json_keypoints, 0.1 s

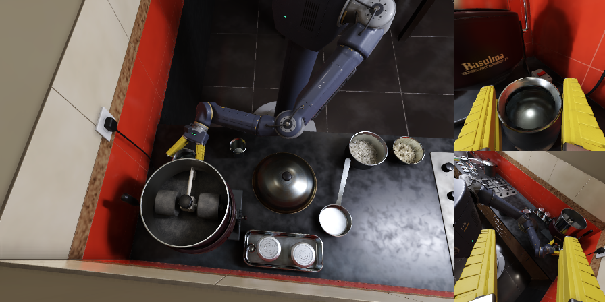R 320 -211 649, 24 84 -49, 97 -18 17, 110. L 784 -34 111, 94 24 -24, 25 -97 0, 110. Camera 892 401 1157, -24 -29 -93, -66 75 -7
{"right": {"points": [291.5, -311.2, 708.2, 257.0, -199.3, 638.1, 383.2, -222.5, 659.7]}, "left": {"points": [671.4, -62.8, 139.7, 800.5, -96.8, 111.0, 768.0, 29.3, 110.7]}}

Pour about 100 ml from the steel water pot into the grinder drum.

{"right": {"points": [291.4, -311.3, 708.2, 256.9, -199.4, 638.1, 383.1, -222.5, 659.7]}, "left": {"points": [671.0, -62.4, 139.7, 794.9, -77.3, 110.7, 772.6, 10.0, 110.5]}}
